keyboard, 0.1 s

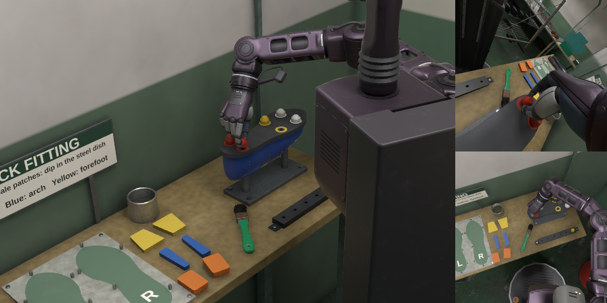R -5 789 1396, 0 100 0, -39 0 -92, 9, tips 13 24 104, 13 54 105, 5 38 53, -9 35 48, -18 34 44. Base. Camera 959, -2 50 86, 100 5 0

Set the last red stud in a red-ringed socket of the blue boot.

> f1 x9
